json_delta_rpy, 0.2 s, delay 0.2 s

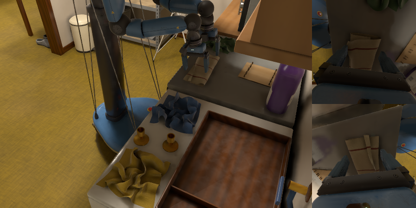R 464 -99 910, 18 0 -98, -98 1 -18, 94. L 465 76 906, 18 0 -98, 98 -1 18, 94. Base. Camera 757 -1108 1610, -33 66 -67, 89 45 0

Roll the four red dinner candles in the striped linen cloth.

{"right": {"position": {"x": -1.6, "y": 8.2, "z": -2.9}, "rotation": {"roll": -0.2, "pitch": -1.8, "yaw": 0.0}}, "left": {"position": {"x": -1.1, "y": -6.6, "z": -2.1}, "rotation": {"roll": 0.2, "pitch": -1.9, "yaw": 0.1}}}
